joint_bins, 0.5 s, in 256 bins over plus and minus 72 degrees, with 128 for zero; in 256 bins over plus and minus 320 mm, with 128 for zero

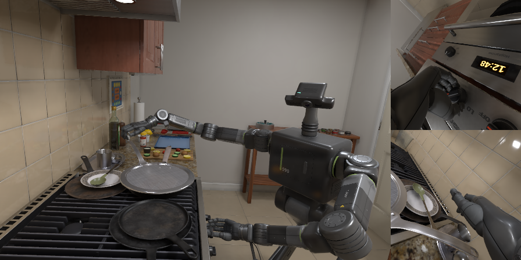R joints 81 72 -52 58 101 -49 -34, 602 -611 1067, 47 -1 -88, 87 14 47, 0, tips 64 96 80, 23 80 105, 5 84 111, -14 78 106, -32 69 91. L joints 81 20 -123 104 -48 -31 11, 455 -108 802, 85 -53 1, 46 74 49, 30, tips 14 -25 124, 22 -70 125, 3 -69 124, -12 -64 122, -28 -66 109. Torso joints 242. Base. Camera 993 549 1417, -55 -81 -22, -83 55 6

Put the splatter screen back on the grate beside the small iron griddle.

128 128 128 128 128 128 128 0 128 128 128 128 128 128 128 128 128 128 128 128 128 128 128 128 128 128 128 128 128 128 41 128 128 128 128 128 128 128 128 128 128 128 128 128 128 128 128 128 128 128
